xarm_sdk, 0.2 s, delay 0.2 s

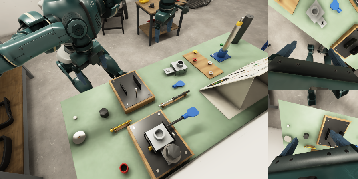R 368 -196 193, 0 0 -100, 0 100 0, 110. L 469 198 205, 0 0 -100, 0 -100 0, 110. Base. Camera 764 -399 606, -40 45 -80, 79 61 -5
right.set_servo_cartesian([367.6, -195.5, 193.4, 180.0, 0.1, 180.0])
right.set_gripper_position(850)
left.set_servo_cartesian([469.3, 198.4, 204.7, 180.0, 0.1, 0.0])
left.set_gripper_position(850)
base.move(0.0, 0.0, 0.0)

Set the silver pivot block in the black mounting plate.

right.set_servo_cartesian([367.7, -195.8, 193.2, 180.0, 0.0, 180.0])
left.set_servo_cartesian([469.4, 198.1, 204.7, 180.0, 0.0, 0.0])
base.move(47.9, 5.8, -13.3)
